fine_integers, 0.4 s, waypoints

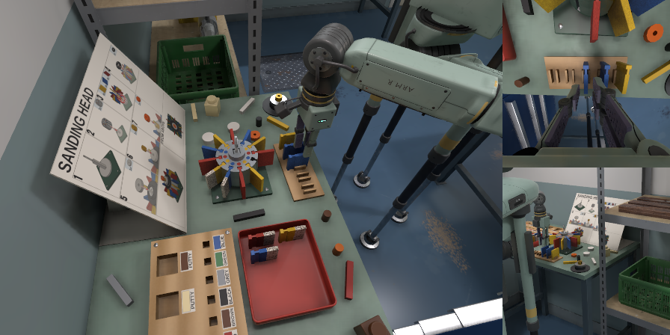R 579 -14 891, 0 0 -100, -36 -93 0, 22. Base. Camera 939 286 1392, -34 -51 -79, -83 56 0
57948,-1445,89131,30848,-5795,-1,2205,0,0,0

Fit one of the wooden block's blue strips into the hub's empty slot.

57965,-1453,86264,30839,-5869,-12,2207,-11,1,0
